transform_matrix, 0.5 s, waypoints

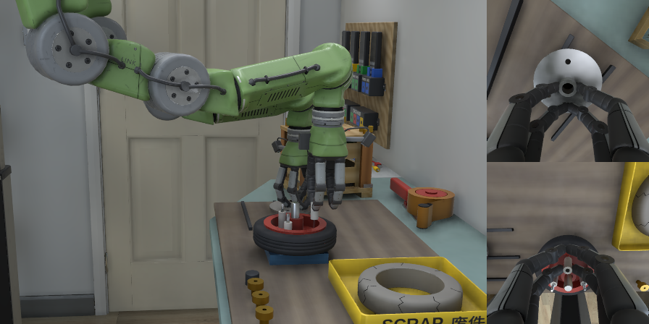R 551 -6 116, -1 0 -100, -1 -100 0, 0, tips 19 -9 146, 18 4 146, -18 13 146, -18 -14 146. L 554 254 38, 0 0 -100, 86 51 0, 20, tips 19 18 146, 18 -19 146, -18 -4 146, -18 6 146. Base. Camera 275 -1089 442, 11 97 -22, 99 -11 1
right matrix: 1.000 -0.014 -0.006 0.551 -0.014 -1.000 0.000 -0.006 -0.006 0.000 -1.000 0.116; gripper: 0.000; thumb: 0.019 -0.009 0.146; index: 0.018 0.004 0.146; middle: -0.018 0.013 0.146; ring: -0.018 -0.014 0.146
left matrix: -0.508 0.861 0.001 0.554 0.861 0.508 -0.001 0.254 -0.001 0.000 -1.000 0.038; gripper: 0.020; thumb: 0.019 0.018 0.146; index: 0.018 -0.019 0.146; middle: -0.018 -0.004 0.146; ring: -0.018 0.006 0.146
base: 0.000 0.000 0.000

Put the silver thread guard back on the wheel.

right matrix: 1.000 -0.014 -0.004 0.551 -0.014 -1.000 0.002 -0.007 -0.004 -0.002 -1.000 0.089; thumb: 0.019 -0.007 0.144; index: 0.018 0.001 0.144; middle: -0.018 0.008 0.145; ring: -0.018 -0.009 0.145
left matrix: -0.509 0.861 0.000 0.554 0.861 0.509 -0.002 0.254 -0.002 -0.001 -1.000 0.038; gripper: 0.005; thumb: 0.019 0.003 0.140; index: 0.018 0.003 0.137; middle: -0.018 0.017 0.134; ring: -0.018 -0.014 0.134
